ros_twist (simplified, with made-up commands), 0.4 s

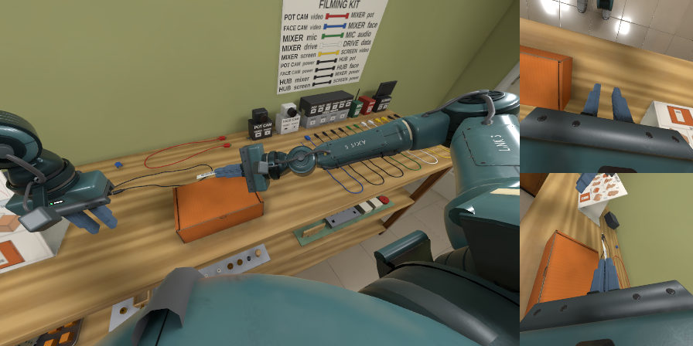R 446 -59 193, 47 84 -27, 50 0 86, 0. L 401 205 177, 0 1 -100, 0 100 1, 22. Base. Head -22 44. Camera 105 -31 507, 67 -27 -70, -38 -93 0

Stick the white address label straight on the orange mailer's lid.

right_twist: {linear: {x: -0.010, y: 0.001, z: -0.064}, angular: {x: 0.00, y: 0.00, z: 0.00}}
right_gripper: {position: 0.000}
left_twist: {linear: {x: 0.055, y: -0.067, z: -0.015}, angular: {x: 0.00, y: 0.00, z: 0.00}}
left_gripper: {position: 0.022}
cmd_vel: {linear: {x: 0.000, y: 0.000}, angular: {z: 0.000}}
head: {pan: 0.00, tilt: 0.00}
